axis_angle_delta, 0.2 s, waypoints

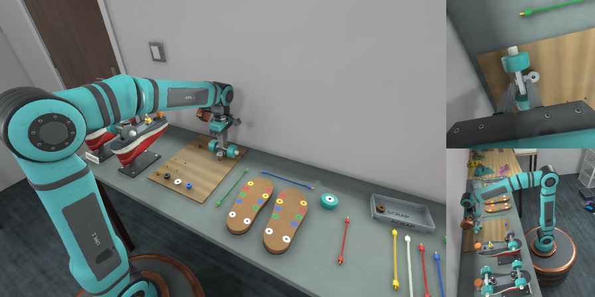R 627 -150 877, 0 0 -100, -99 16 0, 24. Camera -88 -463 1413, 74 33 -59, 37 -93 -5

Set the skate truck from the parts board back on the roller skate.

position: -0.1 0.0 -1.4
